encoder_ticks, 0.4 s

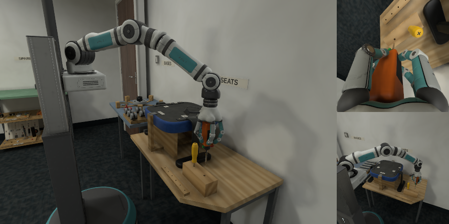R joints 51 69 55 -5 55 -45, 495 -554 256, -4 -5 -100, 100 -5 -4, 41, tips 0 -28 145, 22 2 143, -1 24 142, -29 16 145, -27 -15 146. Torso joints 830. Base. Camera -3 -1123 608, 45 84 -30, 88 -47 1
2623,2836,2677,1996,2672,1537,41,0,-28,145,22,2,143,-1,24,142,-29,16,145,-27,-15,146,830,0,0,2048

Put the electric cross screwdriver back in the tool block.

2622,2861,2665,1995,2656,1539,26,0,2,127,-11,8,117,-11,-10,117,3,-13,117,14,0,117,830,0,0,2048
